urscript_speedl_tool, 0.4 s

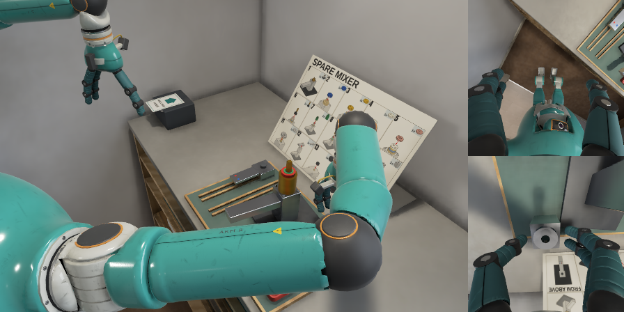R 215 629 568, 0 100 0, -50 0 87, 60, tips 0 -39 145, 12 37 146, -12 38 147. L -289 433 754, 0 100 0, 89 0 -45, 126, tips 0 75 145, 12 -74 147, -12 -74 147. Base. Camera 714, -2 62 78, 100 3 0

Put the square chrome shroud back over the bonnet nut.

speedl(in_tool([-0.001, -0.002, 0.041, 0.00, 0.00, 0.00]), a=5) # right
rq_move(134) # right
set_thumb([0.000, 0.000, 0.000]) # right
set_index([0.000, 0.000, 0.000]) # right
set_middle([0.000, 0.000, 0.000]) # right
speedl(in_tool([0.000, 0.000, 0.000, 0.00, 0.00, 0.00]), a=5) # left
rq_move(0) # left
set_thumb([0.000, 0.000, 0.000]) # left
set_index([0.000, 0.000, 0.000]) # left
set_middle([0.000, 0.000, 0.000]) # left
set_base([0.000, 0.000, 0.000])
